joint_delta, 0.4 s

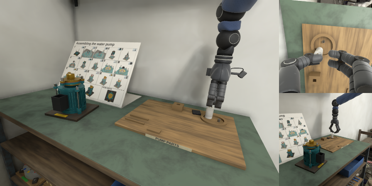R joints 87 61 -117 73 -61 7 -61, 752 -690 86, -1 1 -100, -97 25 1, 14, tips 0 -19 159, 15 17 160, -15 18 160. Torso joints 900. Base. Camera 141 -498 303, 93 20 -30, 22 -97 4

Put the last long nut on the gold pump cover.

R468482484443543517482500t500500500i500500500m500500500 B500500500
